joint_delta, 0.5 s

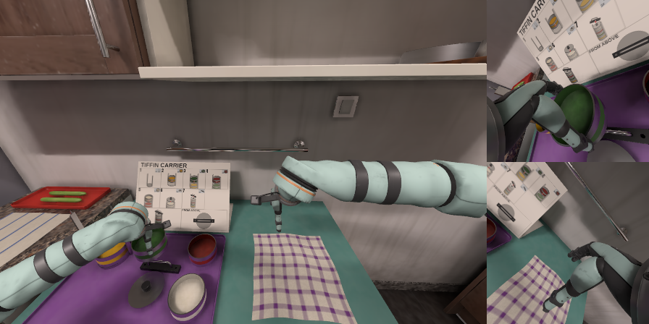R joints 107 54 -81 110 -139 94 -124, 526 -72 245, 0 0 -100, 100 0 0, 81, tips 13 -10 103, 18 89 104, 3 90 105. L joints 44 63 -30 113 76 -116 114, 528 331 116, 0 0 -100, -84 -55 0, 81, tips 13 13 101, 18 -95 100, 3 -95 101. Torso joints 223. Base. Camera 171 5 578, 90 4 -43, 4 -100 -1

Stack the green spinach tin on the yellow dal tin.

R499499500497500499499500 L183710719610489865158500t500481504i499516504m500506501 B500500500
